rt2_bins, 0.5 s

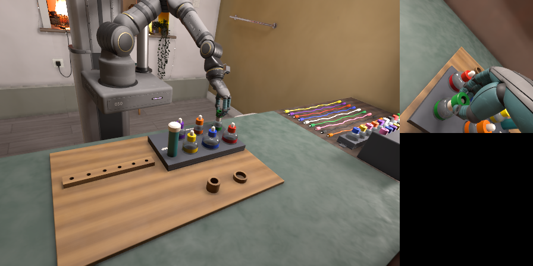R 412 241 845, 0 0 -100, 98 -19 0, 19, tips 13 25 104, 18 56 105, 3 55 105. Base. Camera 919 -292 1177, -64 57 -51, 60 79 13

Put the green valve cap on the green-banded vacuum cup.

0 128 128 118 128 128 128 242 128 128 128 128 128 128 128 128 128 128 128 128
